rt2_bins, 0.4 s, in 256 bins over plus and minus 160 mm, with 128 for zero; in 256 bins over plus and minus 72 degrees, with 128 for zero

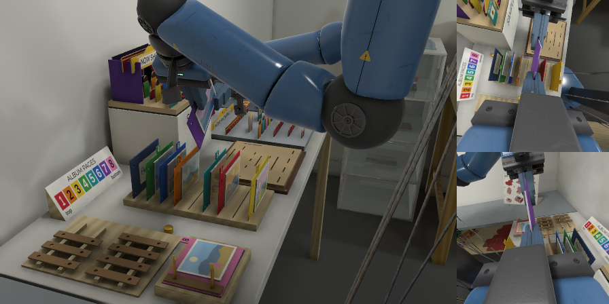R 486 10 214, -28 95 -15, 96 28 3, 4. L 461 95 245, 18 -57 -80, -96 -27 -2, 4. Base. Camera -43 731 509, 51 -75 -42, -82 -57 0

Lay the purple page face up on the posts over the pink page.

0 128 128 128 128 128 128 255 128 128 128 128 128 128 212 128 128 128
